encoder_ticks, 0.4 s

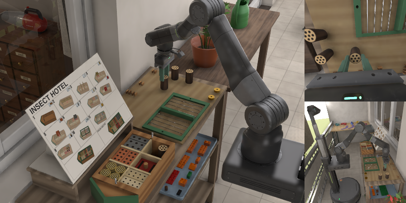R joints 23 53 66 0 60 -19, 594 -294 924, 0 0 -100, 7 100 0, 36. Torso joints 492. Base. Camera -94 1282 1995, 35 -74 -58, -90 -43 0
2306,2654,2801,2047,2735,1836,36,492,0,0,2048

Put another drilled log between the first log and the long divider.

2299,2577,2777,2046,2835,1842,0,492,0,0,2048
